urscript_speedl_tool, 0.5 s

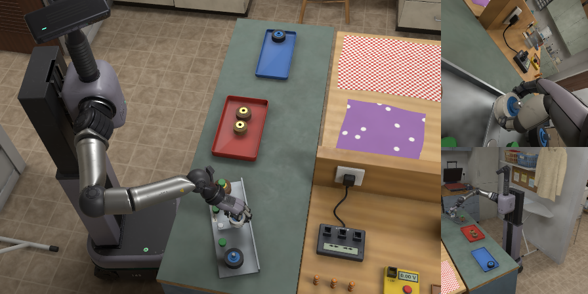R -44 1418 785, 5 100 -8, 96 -7 -27, 39, tips 12 14 104, 20 65 105, 5 65 105, -9 36 47. Base. Camera 2381, -5 80 60, 100 7 0

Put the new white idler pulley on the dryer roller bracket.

speedl(in_tool([0.000, 0.000, 0.000, 0.00, 0.00, 0.00]), a=5)
rq_move(70)
set_thumb([-0.001, -0.035, 0.002])
set_index([0.001, 0.028, 0.001])
set_middle([0.000, 0.027, 0.001])
set_ring([0.000, -0.001, 0.007])
set_base([0.000, 0.000, 0.000])
